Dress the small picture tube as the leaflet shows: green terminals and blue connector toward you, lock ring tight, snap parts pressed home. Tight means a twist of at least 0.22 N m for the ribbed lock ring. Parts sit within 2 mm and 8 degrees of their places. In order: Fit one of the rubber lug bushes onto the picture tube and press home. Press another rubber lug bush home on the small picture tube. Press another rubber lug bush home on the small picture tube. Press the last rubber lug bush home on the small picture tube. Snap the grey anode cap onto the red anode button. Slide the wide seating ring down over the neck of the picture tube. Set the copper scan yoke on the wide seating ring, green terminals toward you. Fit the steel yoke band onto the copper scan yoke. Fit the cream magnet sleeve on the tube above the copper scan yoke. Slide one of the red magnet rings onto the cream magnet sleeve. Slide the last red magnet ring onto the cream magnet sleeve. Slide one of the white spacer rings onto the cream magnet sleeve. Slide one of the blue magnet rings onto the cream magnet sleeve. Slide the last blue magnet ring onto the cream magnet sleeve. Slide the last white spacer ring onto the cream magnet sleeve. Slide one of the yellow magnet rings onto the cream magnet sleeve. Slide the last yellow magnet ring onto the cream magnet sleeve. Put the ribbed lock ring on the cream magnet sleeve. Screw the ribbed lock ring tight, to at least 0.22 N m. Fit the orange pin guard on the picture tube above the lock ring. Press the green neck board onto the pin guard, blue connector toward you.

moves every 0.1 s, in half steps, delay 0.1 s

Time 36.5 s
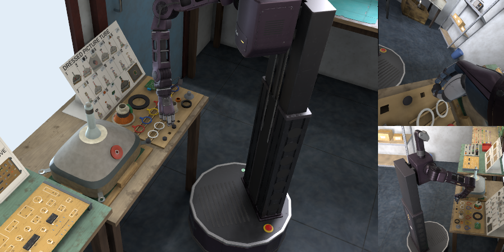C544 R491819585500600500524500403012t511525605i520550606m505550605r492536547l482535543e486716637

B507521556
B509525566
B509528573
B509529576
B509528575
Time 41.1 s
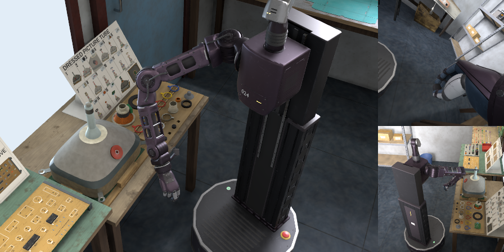C544 R494844509500600501542500409013t511524605i520550605m505550605r492536548l482535543e473745565

R456472487499544502500t502512497m500496499
R456472485499544502500
R456472485500544500500
R456470485500544500500
R456470487500544500500
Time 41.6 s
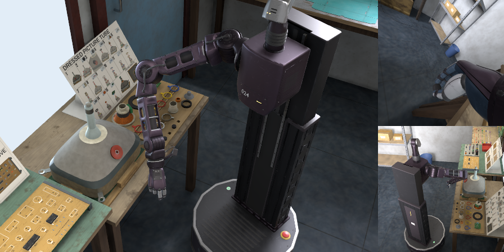C544 R484838506500600501511501401013t512524605i520550605m506551606r492536548l482535543e473747575

R456470487499544502500
R455472484499544502500
R456472485500544500500
R455472484500544500500
R456472485500544500500
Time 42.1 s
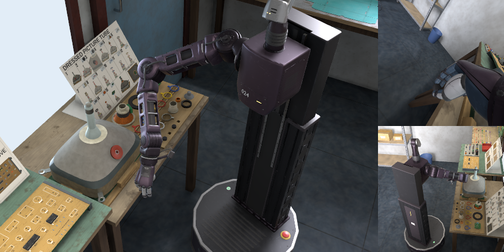C544 R473831503501600501474501403013t512524605i520550605m506551606r492536548l482535543e475750581

R455472484499544502500
R455472484499544502500
R455474484500544500500
R455474482500544500500
R455474484502546501500
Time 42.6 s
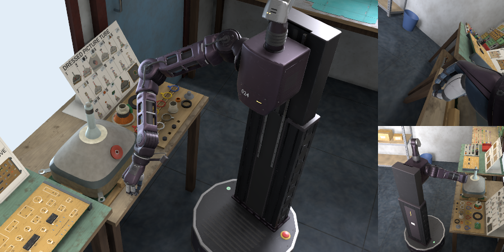C544 R461825500501600500442501419013t512524605i520550605m506551606r492536548l482535543e475751580

R455474484501544503500
R455474484501544503500
R455476484499544502500
R455478484500544500500
R452478485500544500500
